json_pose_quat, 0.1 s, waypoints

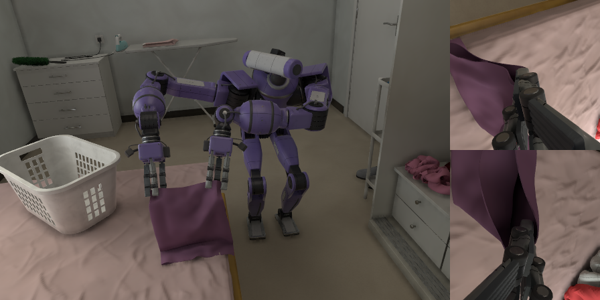R 658 -541 750, 53 0 -85, 85 0 53, 0. L 658 -328 750, 52 -21 -83, 85 0 53, 0. Camera 1687 -349 1375, -90 5 -43, 9 99 -7
{"right": {"position": [0.658, -0.541, 0.750], "rotation": [0.194, 0.679, 0.681, 0.194], "gripper": 0.000}, "left": {"position": [0.658, -0.328, 0.750], "rotation": [0.267, 0.696, 0.655, 0.123], "gripper": 0.000}}

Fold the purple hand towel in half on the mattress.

{"right": {"position": [0.681, -0.541, 0.784], "rotation": [0.201, 0.677, 0.679, 0.200]}, "left": {"position": [0.682, -0.327, 0.785], "rotation": [0.259, 0.697, 0.659, 0.114]}}
